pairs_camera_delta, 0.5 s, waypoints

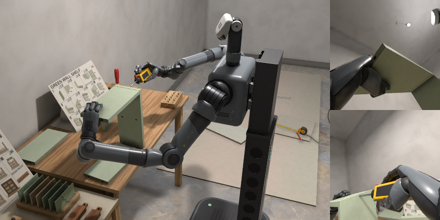R -118 -177 1882, -56 60 -58, -72 -70 -3, 36, tips 7 19 122, 25 68 123, 6 77 123, -14 66 120. L -289 -5 1593, 11 -47 88, 2 88 47, 11, tips 15 -31 123, 25 -58 124, 6 -59 124, -14 -59 121. Base. Camera 1092, -1 -88 -48

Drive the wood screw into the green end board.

R: position x=-2 y=+8 z=-12 rotation rx=-0.5 ry=-0.2 rz=-1.0 grip=-15 thumb thumb_x=+18 thumb_y=+57 thumb_z=-30 index index_x=-3 index_y=-32 index_z=-14 middle middle_x=+0 middle_y=-17 middle_z=-5 ring ring_x=+0 ring_y=-3 ring_z=+0 | L: position x=+4 y=-7 z=+9 rotation rx=+0.3 ry=-0.3 rz=+0.4 grip=-11 thumb thumb_x=+11 thumb_y=-52 thumb_z=-36 index index_x=-3 index_y=+29 index_z=-16 middle middle_x=+0 middle_y=+16 middle_z=-8 ring ring_x=+1 ring_y=+8 ring_z=-3 | base forward=+0 left=+0 turn_left=+0.0
